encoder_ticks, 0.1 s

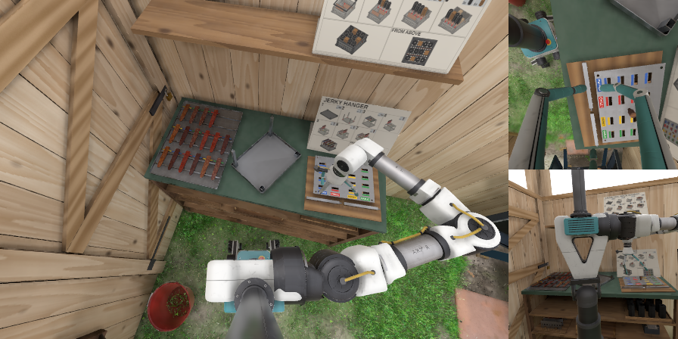R joints 103 81 -110 119 -93 82 -94, 373 -336 135, 1 0 -100, 68 -74 1, 108, tips 0 -22 199, 19 11 200, -119 69 177. Torso joints 442. Base. Camera 40 -11 1084, 41 0 -91, -1 -100 -1
3215,2966,795,3407,992,2976,980,108,0,-22,199,19,11,200,-119,69,177,442,0,0,2048

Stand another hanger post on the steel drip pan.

3187,3068,787,3395,955,2958,829,109,0,-21,199,19,11,200,-119,69,177,442,0,0,2048
